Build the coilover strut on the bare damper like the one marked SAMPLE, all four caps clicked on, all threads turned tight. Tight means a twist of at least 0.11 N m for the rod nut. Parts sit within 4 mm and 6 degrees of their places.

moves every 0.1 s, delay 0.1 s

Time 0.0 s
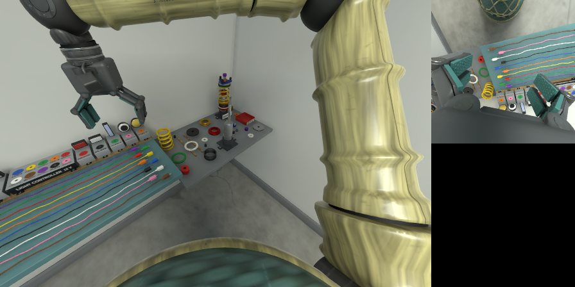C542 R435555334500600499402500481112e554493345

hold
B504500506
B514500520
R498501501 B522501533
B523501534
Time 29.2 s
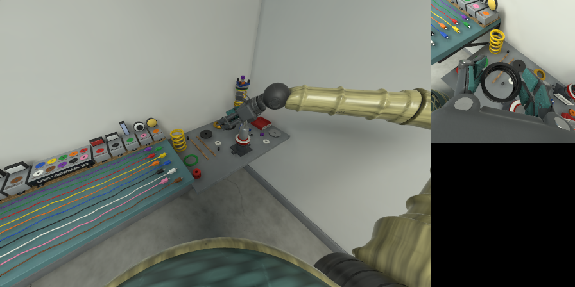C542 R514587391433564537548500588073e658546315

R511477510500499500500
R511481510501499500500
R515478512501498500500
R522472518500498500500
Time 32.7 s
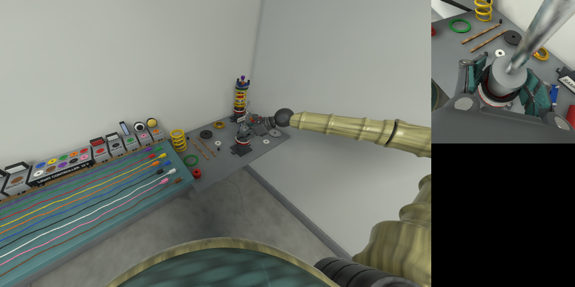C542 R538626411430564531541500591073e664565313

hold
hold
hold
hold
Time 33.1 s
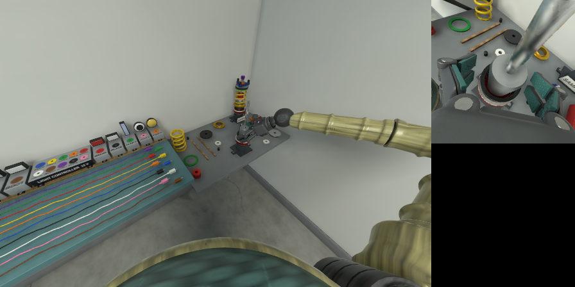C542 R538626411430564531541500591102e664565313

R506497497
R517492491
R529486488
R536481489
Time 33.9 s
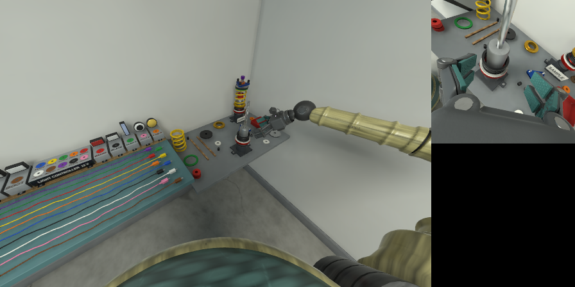C542 R557614410430564532541500591102e672569298

R496482542
R490491532
R487497524
R483500522
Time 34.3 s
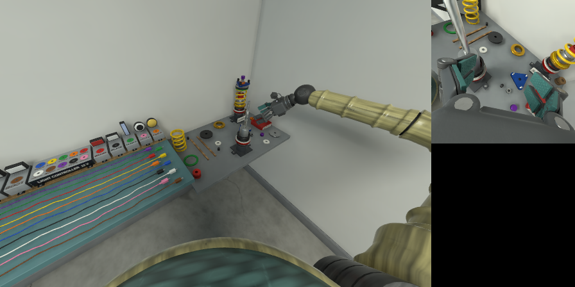C542 R559606425430564531541500591102e666562309

R475505528
R465510536
R458516540
R454520540
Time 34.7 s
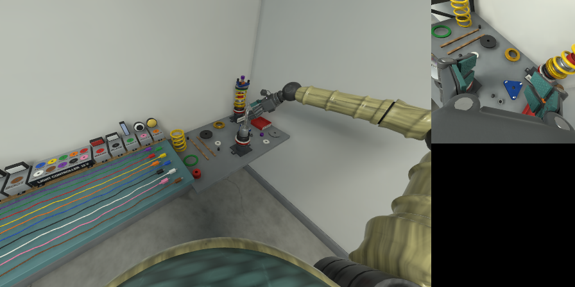C542 R548608440430564531541500591102e656559324

R453523537
R453524535
R453525534
R453526534
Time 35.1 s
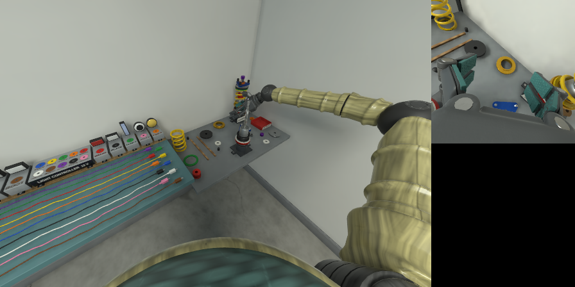C542 R528617457430565531541501591102e637560343

R459527529
R470527520
R484524511
R494520504
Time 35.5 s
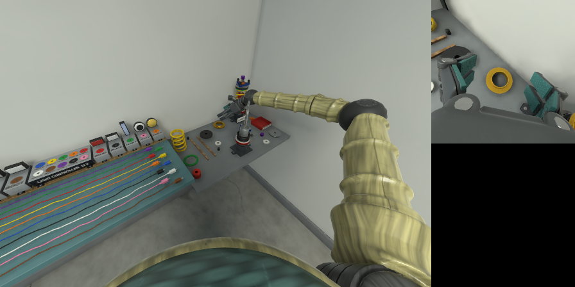C542 R511629469430565531541500591102e620566357

R499513501
hold
hold
hold
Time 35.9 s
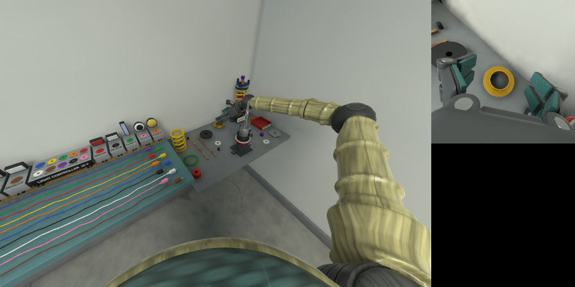C542 R510636470430564531541500591102e618569358

hold
R493509503
R486520507
R485527507
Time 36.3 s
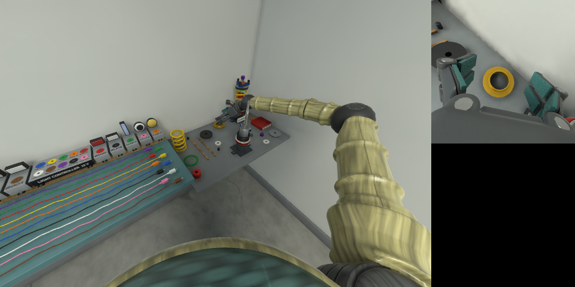C542 R509637471430564532541500591102e617570359

R490527505
R495520502
R499513501
R500506500
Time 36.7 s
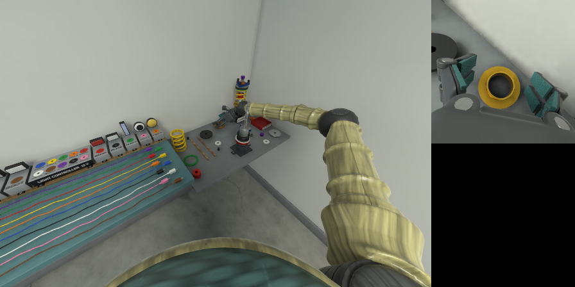C542 R504647473430565531541500591102e612577362

hold
hold
R499499499
hold
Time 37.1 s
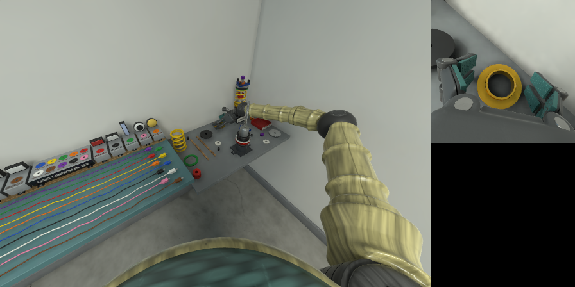C542 R504649473430564532541500591102e612578362

hold
R499499499
hold
hold
hold
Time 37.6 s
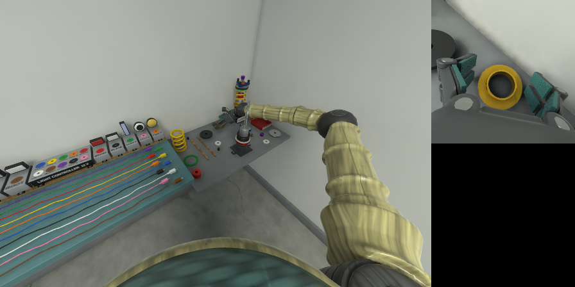C542 R504649473430564532541500591102e612578362

R499499500500500500473
hold
hold
hold
hold
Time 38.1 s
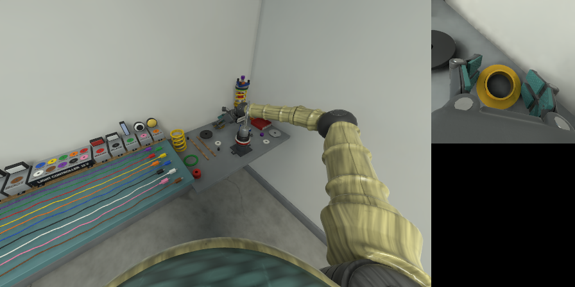C542 R504649473430564532541500591087e611578362

hold
R500493499
R500480499e503487498
R502465496e506475496
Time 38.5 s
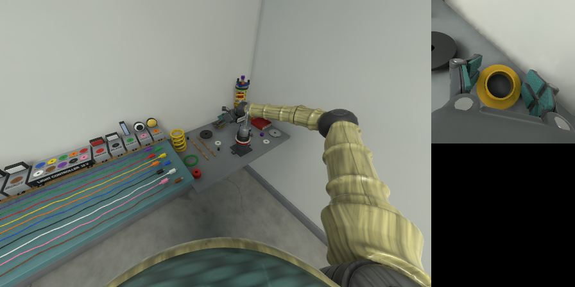C542 R504648473430564532541500591087e612577362

R505453490
R508447484
R511444480
R512444478
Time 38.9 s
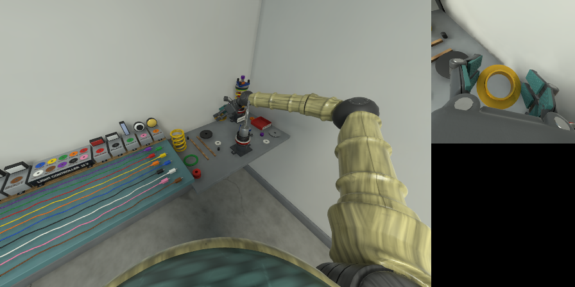C542 R506627468431564532542500591087e617564358

R512444477
R512446475e521471479
R513447474e521471477
R514448472
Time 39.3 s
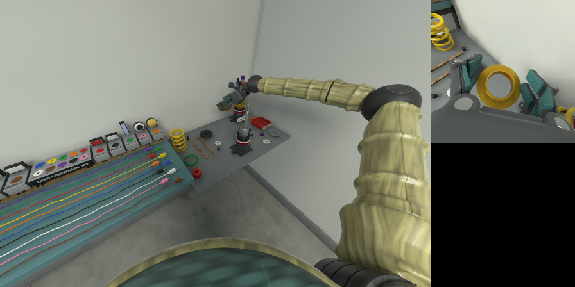C542 R512602457430564532542500591087e627551349

R516451470
R515458471
R512468476
R509477482
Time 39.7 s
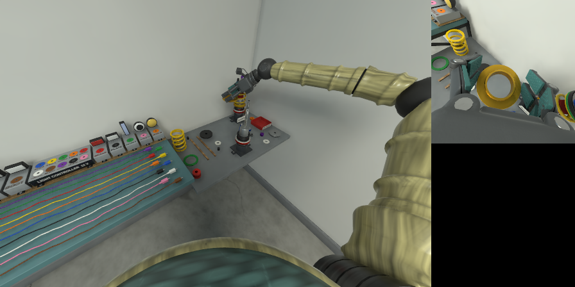C542 R519583445430564532542500591087e637541338

R507483485
R509481481
R514474471
R520469461
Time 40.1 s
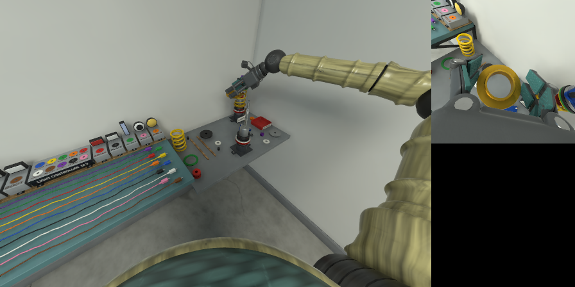C542 R523574436430564532541500591087e643539331

R523471455
R524480455
R522489458
R516502469
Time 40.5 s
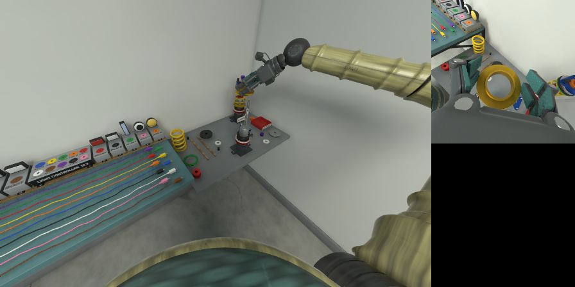C542 R533563418430564532541499591087e656540317

R508516483
R502530495
R500544499
R500551500
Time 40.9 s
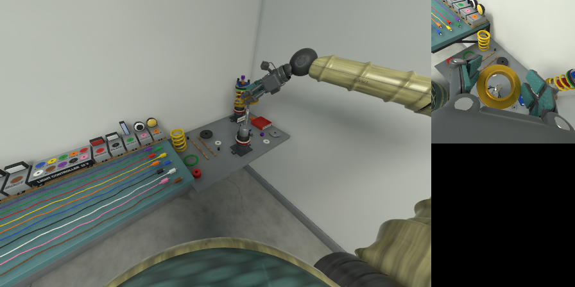C542 R537570411430565531541500591087e662546310

R499554500
R499550500
R500544499
R500534499
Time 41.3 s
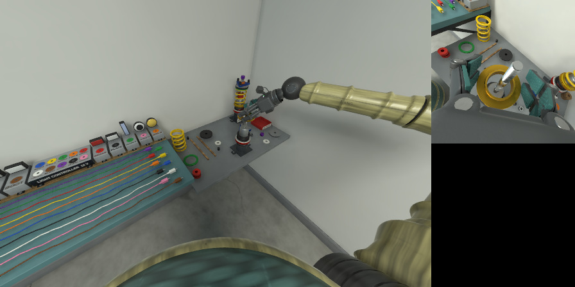C542 R536595411430564531541500591087e663552310

R500523499
R499512499
R499504499
hold
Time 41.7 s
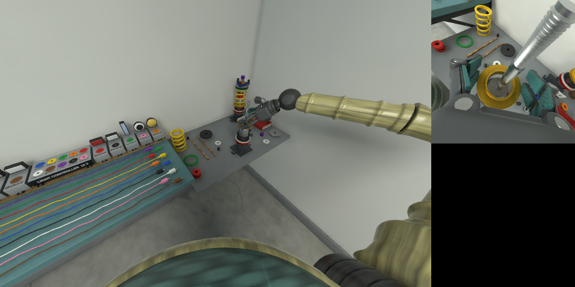C542 R536605411430564531541500591087e663555311

hold
R500501500
R500503501
R500506501
R499509500
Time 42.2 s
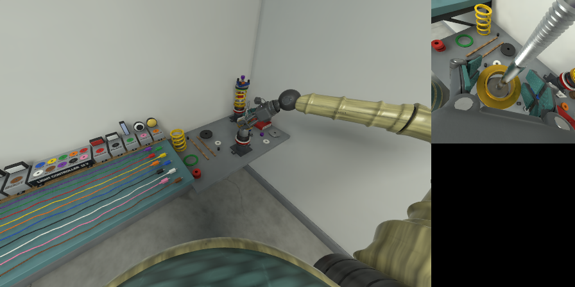C542 R537605411430564531541500591087e663555311

R499513499
R500518499
R500522499
R499521500
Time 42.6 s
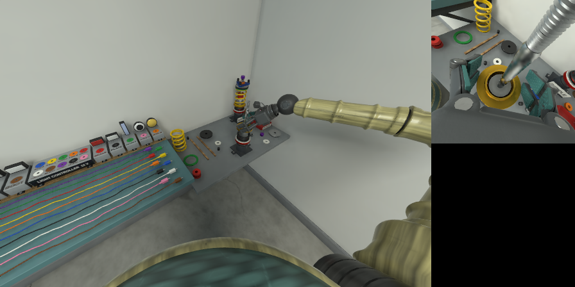C542 R537611411430565532541500591087e663557312

R499517500
R500512499
hold
hold
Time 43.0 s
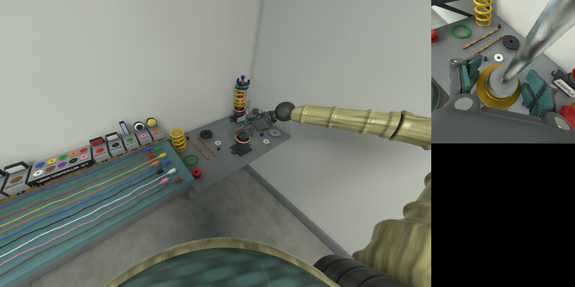C542 R537619411430564531541500591087e663559313

R499500500
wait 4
R500501500
hold
hold
R500501500500500500512
hold
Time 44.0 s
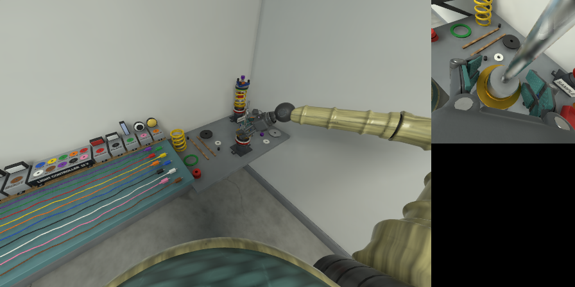C542 R537620411430564532541500591087e663559313

hold
hold
R505496497
R517492492
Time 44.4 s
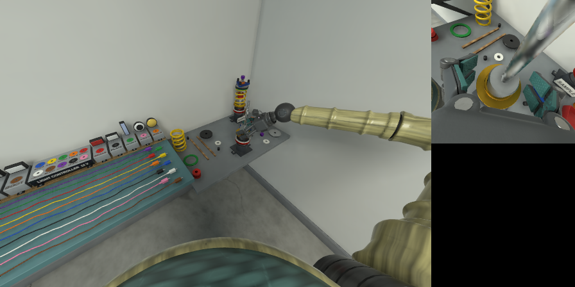C542 R537620411430564531541500591099e663559313

R530489488500501500500
R539488488500502500500
R537492493499503499500
R528499501499504498500
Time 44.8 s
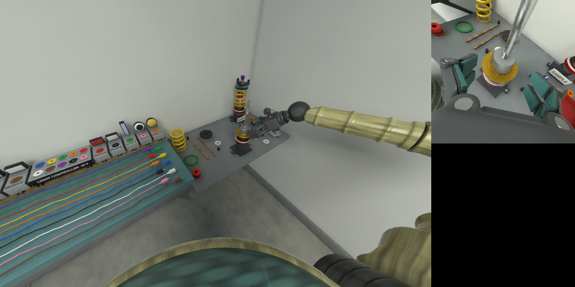C542 R551615407431564533543500590099e670564301

R521505508499505498500
R521508512499506497500
R523508513498507497500
R524509514498507497500
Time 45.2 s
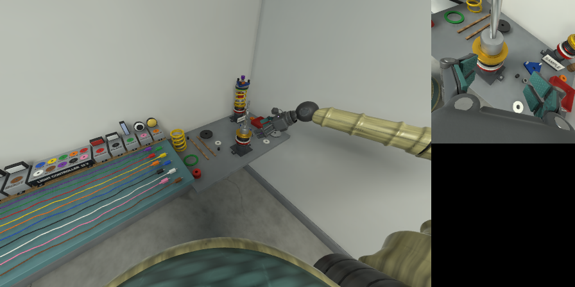C542 R562618410436567537550500586099e673567296

R522509514499507497500
R518507511499506498500
R522508513498507498500
R533513519498510496500
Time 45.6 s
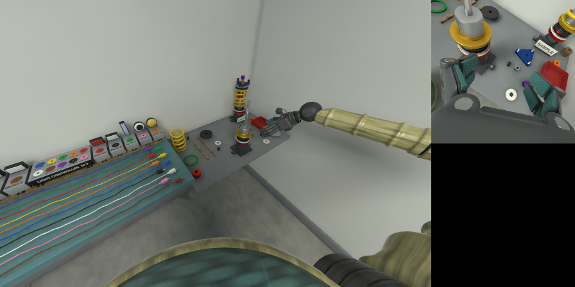C542 R571622416442570542559500581099e673568295

R534518520498511496500
R525521514498509498500
R515522508499505498500
R505518503
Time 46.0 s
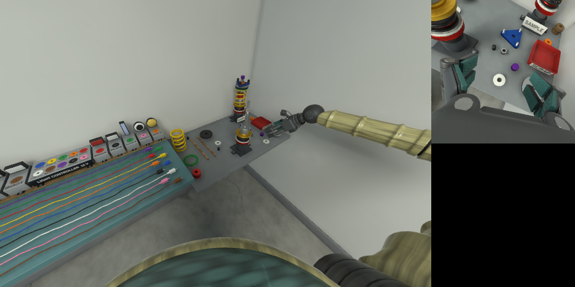C542 R583629423450574546569501573099e673568295

R500512500
R499505499
hold
hold
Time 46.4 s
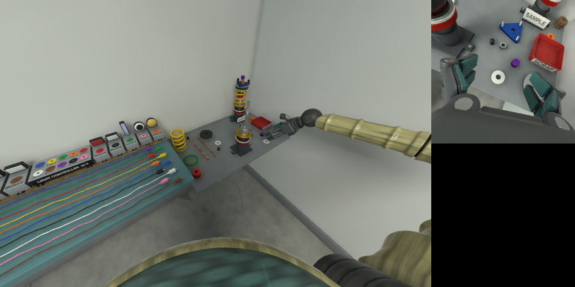C542 R585635424452574547570500572099e673568296

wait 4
R494509505500500500460
R488519509500500500460
R488525508500500500460
R491525505500500500477
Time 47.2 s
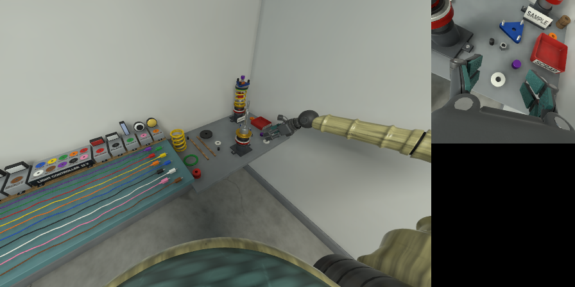C542 R582639426452574547570500572075e671567300

R496520502
R498513501
R500506499
R500501499
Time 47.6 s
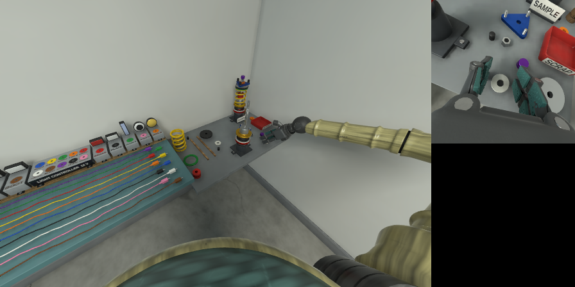C542 R580648427452574547570500572052e668566305

hold
hold
R499499500500500500475
hold
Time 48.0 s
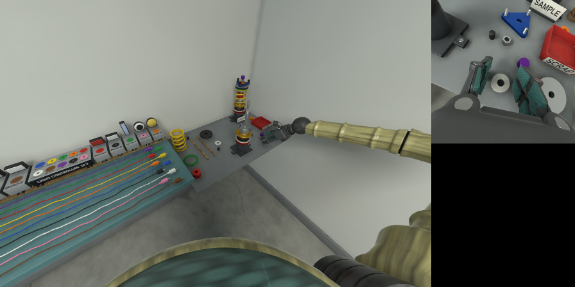C542 R580648427452574547570500572052e669567305

hold
hold
R500499499
hold
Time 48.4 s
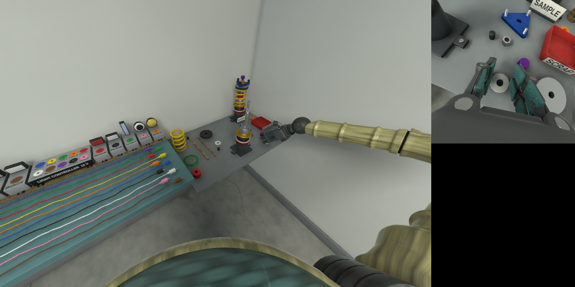C542 R580648427452574547570500572038e668567305

R499497500
R499486500
R498471499
R494456497
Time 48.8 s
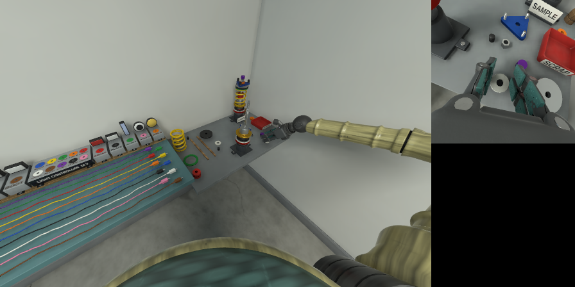C542 R580644427452574547570500572038e669566304

R490447496
R485442495
R483440494
R482440493
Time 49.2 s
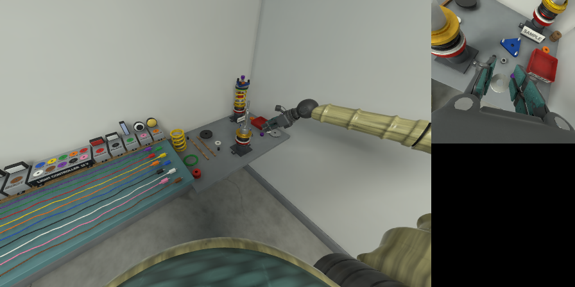C542 R575621425452574547570500572038e670563301

R481440493
R479441493
R476443492
R476450491500501500500
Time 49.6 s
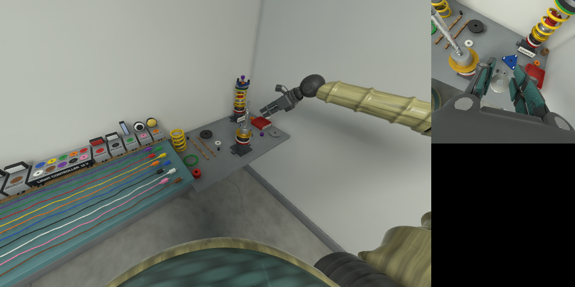C542 R567594422452574547570500572038e669556301

R478458492e493485507
R484471495
R488480496
R483476494
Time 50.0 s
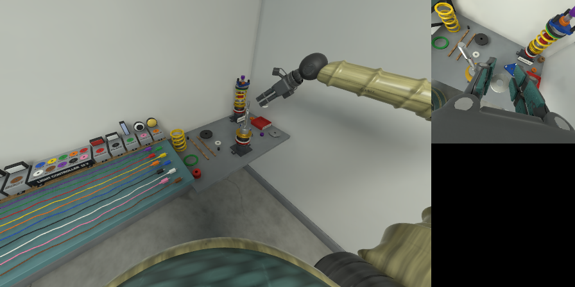C542 R559578419453575547570500571038e666549304

R474468490
R464467486
R458471485
R465484487500499501500
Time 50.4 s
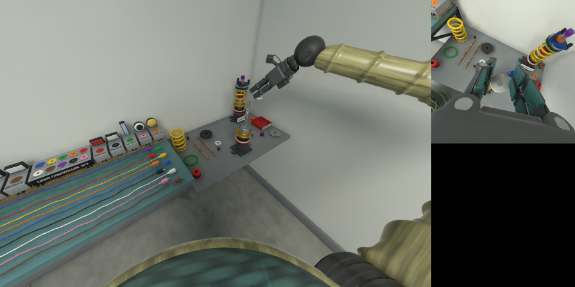C542 R546565414453575547570500571038e662541307

R476498491
R489508496
R497512499500500500500
R500509500
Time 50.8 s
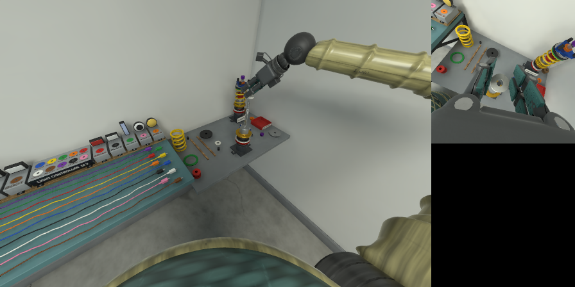C542 R538565411452574547570500572038e658535310

hold
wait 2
R499501500
R499502500
R499505500
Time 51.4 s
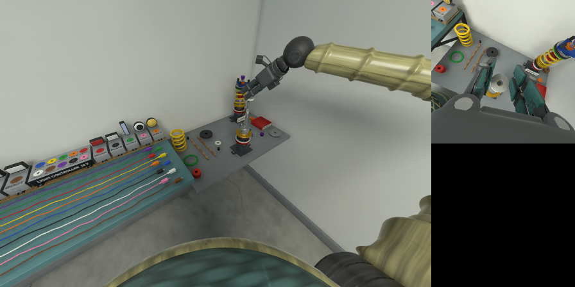C542 R538567411452574547570500572038e658536310

R499510500
R499518500
R500523500
R500520500
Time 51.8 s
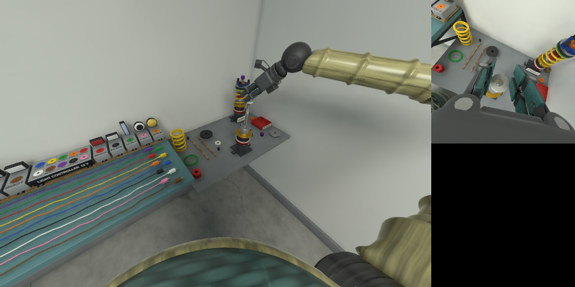C542 R538572412452574547570500572038e659537310

R499516499
R499519499
R500525500
R500535500
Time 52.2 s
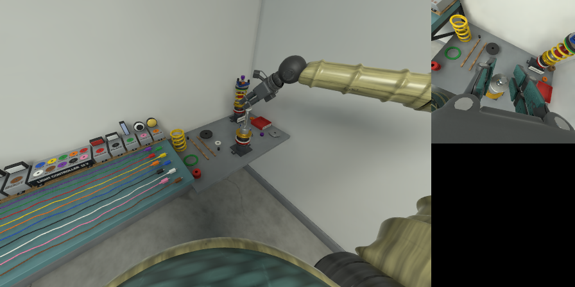C542 R538581412452574547570500572038e659540311

R500544500
R500545500
R499540499
R499528499
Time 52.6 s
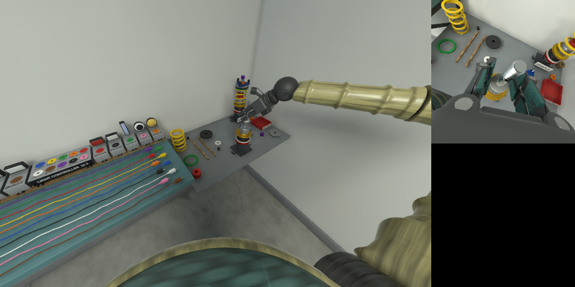C542 R538599412452574547570500571038e660545312

R499516499
R500507499e501506501
hold
hold
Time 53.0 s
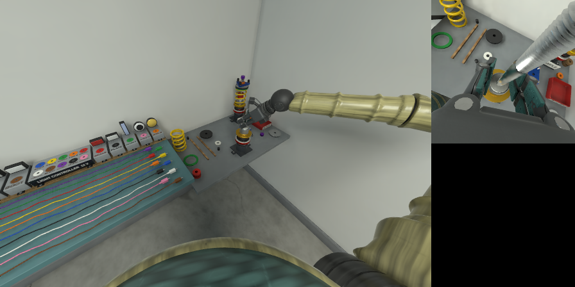C542 R538607412452574547570500571038e660547313

hold
R499500500500500500514
hold
hold
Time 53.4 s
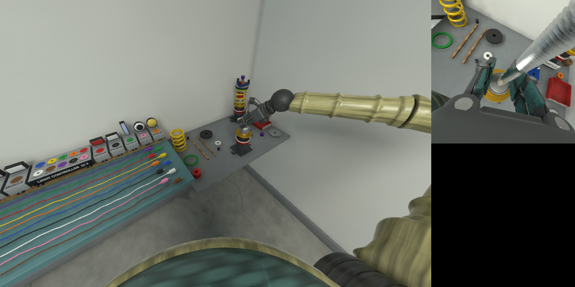C542 R538607411452574547570500571039e660548313

hold
R504497495
R512493488
R519488480
